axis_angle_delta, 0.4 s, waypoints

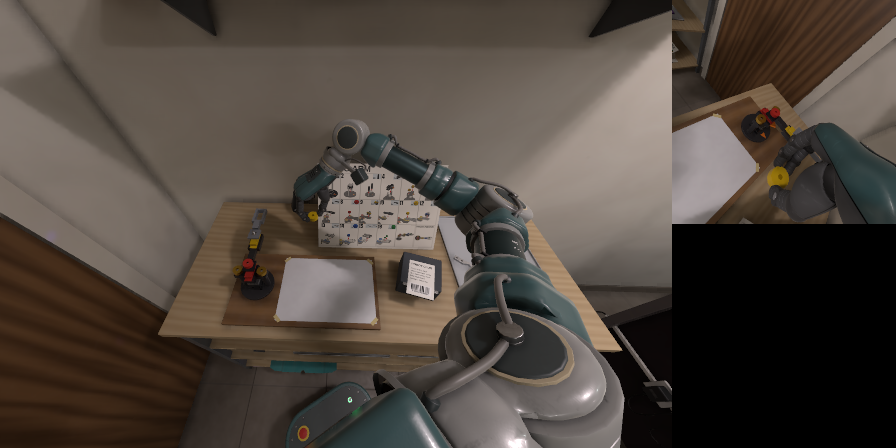R 505 -186 251, 0 0 -100, 20 98 0, 18, tips 15 31 124, 24 65 125, 6 63 125, -10 42 56, -22 42 51. Base. Head -29 50. Camera 121 -43 695, 56 -31 -77, -49 -87 0

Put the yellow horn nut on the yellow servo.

position: 4.8 8.9 -1.1; rotation: -0.01 0.00 1.00 25.0; gripper: 0.3; thumb: 0.0 1.2 -0.3; index: -0.1 -0.7 -0.2; middle: 0.0 -0.5 -0.2; ring: 0.0 0.1 0.0; little: 0.1 -0.1 0.0
base: 0.0 0.0 0.0
head: 0.1 0.0
